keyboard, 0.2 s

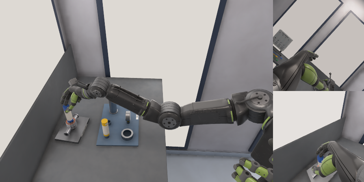R -316 658 663, -59 75 -28, -46 -3 89, 40, tips 15 19 125, 23 74 125, 2 74 128, -10 40 66, -21 39 60. L 231 348 222, -57 2 82, 80 23 55, 96, tips 15 12 123, 21 -106 124, 4 -106 125, -13 -107 122, -28 -104 102. Base. Camera 851, 0 65 76, 100 0 0

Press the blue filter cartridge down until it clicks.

R> a5 r5 w11 middle -1 0 -1 L> w1
